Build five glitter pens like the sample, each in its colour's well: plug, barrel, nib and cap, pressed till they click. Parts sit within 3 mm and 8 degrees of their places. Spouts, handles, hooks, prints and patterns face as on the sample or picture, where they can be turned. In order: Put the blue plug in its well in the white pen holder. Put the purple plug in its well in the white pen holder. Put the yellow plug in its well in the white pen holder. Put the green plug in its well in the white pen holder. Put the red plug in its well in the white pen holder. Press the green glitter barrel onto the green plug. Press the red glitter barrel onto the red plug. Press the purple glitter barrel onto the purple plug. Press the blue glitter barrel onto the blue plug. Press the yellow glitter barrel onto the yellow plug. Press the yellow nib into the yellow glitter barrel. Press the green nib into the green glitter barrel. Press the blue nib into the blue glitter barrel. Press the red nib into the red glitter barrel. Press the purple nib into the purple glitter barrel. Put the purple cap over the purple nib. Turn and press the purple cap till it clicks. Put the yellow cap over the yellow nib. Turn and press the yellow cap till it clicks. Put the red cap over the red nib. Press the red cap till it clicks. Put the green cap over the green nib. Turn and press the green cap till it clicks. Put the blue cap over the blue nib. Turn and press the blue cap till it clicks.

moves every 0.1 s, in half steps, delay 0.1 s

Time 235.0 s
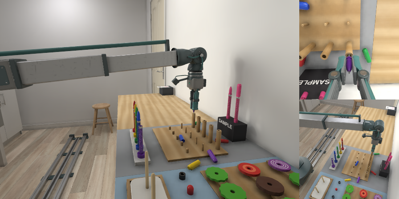C513 R553547439500600500483500599010e529490433

R485398485
R460412457
R431436427
R411456405
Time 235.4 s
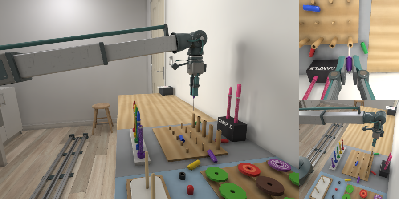C513 R550531435500600500483500599010e524477428

R403472398
R401480395
R399486394
R399488394
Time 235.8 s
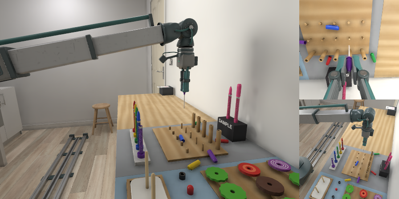C513 R534526418501600500483500599010e507473412

R399490394
R398490395
R399494394
R399496394
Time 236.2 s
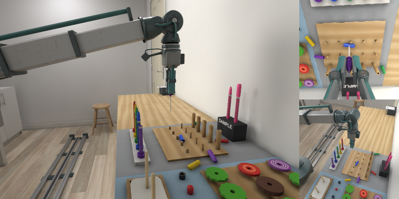C513 R517524401501600500483500599010e490472396

R401498395
R403498398
R416500412
R435502432
